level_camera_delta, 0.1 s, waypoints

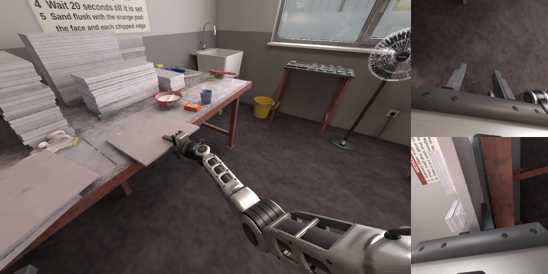R -171 420 538, -80 11 60, 9 99 -7, 10. L -319 540 75, -7 87 50, 99 0 14, 55. Base. Head -18 37. Camera 1251, 0 60 80, 100 0 0

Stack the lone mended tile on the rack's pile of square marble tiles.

R500497501499500499490 L500500499499501499500 B500500500 E499500
